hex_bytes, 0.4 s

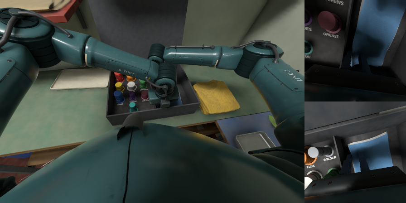R 17 429 449, 0 94 35, 99 -6 16, 22. L 45 426 277, 3 99 17, 99 -5 15, 22. Base. Head -8 55. Camera 459, 0 82 57, 100 0 0

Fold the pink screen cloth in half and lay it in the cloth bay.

81F8037AA81A80480ACCC80E8037A480E802803CCD800800800800800
